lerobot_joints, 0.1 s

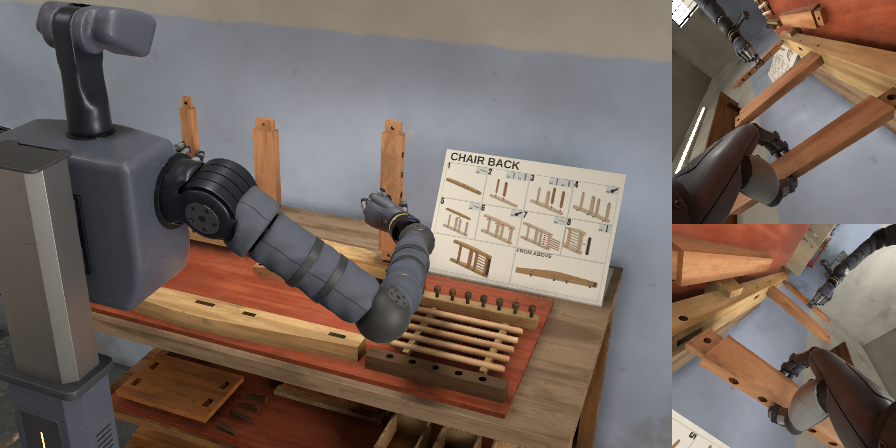R joints 14 53 -19 90 -34 31 -2, 628 -312 219, 99 11 0, -11 99 1, 40, tips 16 20 124, 24 74 125, 6 75 125, -10 43 56, -22 42 51. L joints 48 63 -70 107 -82 -13 60, 628 212 256, 100 0 0, 0 100 0, 25, tips 15 -27 124, 24 -68 125, 7 -68 125, -10 -42 56, -22 -42 51. Torso joints 685. Base. Camera -985 -917 1000, 82 38 -43, 41 -91 -1
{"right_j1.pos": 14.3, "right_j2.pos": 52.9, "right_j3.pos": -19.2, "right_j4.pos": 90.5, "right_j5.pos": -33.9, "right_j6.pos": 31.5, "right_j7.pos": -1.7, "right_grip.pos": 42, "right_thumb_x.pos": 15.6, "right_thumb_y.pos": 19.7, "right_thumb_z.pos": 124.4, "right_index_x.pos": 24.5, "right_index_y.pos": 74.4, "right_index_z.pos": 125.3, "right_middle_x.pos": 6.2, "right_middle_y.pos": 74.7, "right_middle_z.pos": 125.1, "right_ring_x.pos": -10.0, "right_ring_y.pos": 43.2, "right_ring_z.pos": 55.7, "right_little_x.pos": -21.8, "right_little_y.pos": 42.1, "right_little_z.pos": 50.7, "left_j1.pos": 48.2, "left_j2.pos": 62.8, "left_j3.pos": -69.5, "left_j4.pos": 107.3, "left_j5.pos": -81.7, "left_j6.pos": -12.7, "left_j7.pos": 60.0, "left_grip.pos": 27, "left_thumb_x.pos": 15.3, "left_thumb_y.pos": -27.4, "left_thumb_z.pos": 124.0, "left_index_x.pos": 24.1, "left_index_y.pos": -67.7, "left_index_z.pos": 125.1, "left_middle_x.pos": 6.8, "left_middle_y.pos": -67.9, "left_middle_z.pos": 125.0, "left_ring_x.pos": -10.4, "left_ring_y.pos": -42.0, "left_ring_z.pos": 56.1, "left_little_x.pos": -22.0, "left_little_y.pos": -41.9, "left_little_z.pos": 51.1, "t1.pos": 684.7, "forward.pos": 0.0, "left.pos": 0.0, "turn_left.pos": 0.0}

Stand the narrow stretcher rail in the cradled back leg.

{"right_j1.pos": 14.2, "right_j2.pos": 53.0, "right_j3.pos": -19.1, "right_j4.pos": 90.6, "right_j5.pos": -33.9, "right_j6.pos": 31.4, "right_j7.pos": -1.7, "right_grip.pos": 26, "right_thumb_x.pos": 18.2, "right_thumb_y.pos": 54.9, "right_thumb_z.pos": 112.4, "right_index_x.pos": 22.1, "right_index_y.pos": 54.7, "right_index_z.pos": 120.4, "right_middle_x.pos": 5.5, "right_middle_y.pos": 57.0, "right_middle_z.pos": 119.2, "right_ring_x.pos": -10.1, "right_ring_y.pos": 43.5, "right_ring_z.pos": 55.6, "right_little_x.pos": -21.2, "right_little_y.pos": 41.4, "right_little_z.pos": 51.3, "left_j1.pos": 47.6, "left_j2.pos": 62.7, "left_j3.pos": -69.4, "left_j4.pos": 107.1, "left_j5.pos": -83.2, "left_j6.pos": -13.1, "left_j7.pos": 61.0, "left_grip.pos": 11, "left_thumb_x.pos": 20.3, "left_thumb_y.pos": -66.6, "left_thumb_z.pos": 105.9, "left_index_x.pos": 21.2, "left_index_y.pos": -46.6, "left_index_z.pos": 117.9, "left_middle_x.pos": 5.3, "left_middle_y.pos": -46.5, "left_middle_z.pos": 115.8, "left_ring_x.pos": -10.6, "left_ring_y.pos": -42.2, "left_ring_z.pos": 55.8, "left_little_x.pos": -21.6, "left_little_y.pos": -41.9, "left_little_z.pos": 51.2, "t1.pos": 684.8, "forward.pos": -0.1, "left.pos": 0.0, "turn_left.pos": 0.0}
